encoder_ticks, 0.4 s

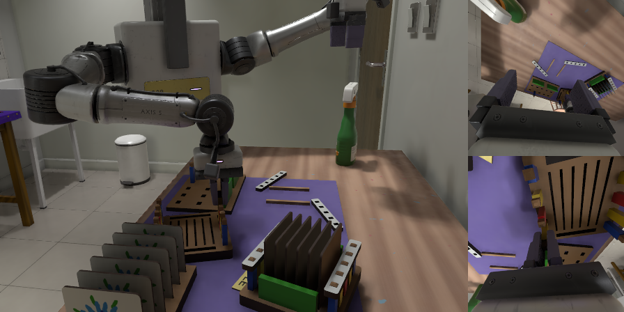R joints 86 21 -95 86 87 -83 82, 562 -61 87, 0 0 -100, -29 -96 0, 9. L joints 131 60 -107 105 114 -103 -63, 450 340 378, 0 0 -100, 95 -31 0, 94. Torso joints 363. Base. Camera 1218 -311 413, -87 38 -32, 41 91 -3
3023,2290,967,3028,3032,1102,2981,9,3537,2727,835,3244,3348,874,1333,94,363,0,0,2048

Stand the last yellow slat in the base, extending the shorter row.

3016,2290,965,3028,3027,1107,2982,0,3537,2727,835,3244,3348,874,1333,94,363,0,0,2048
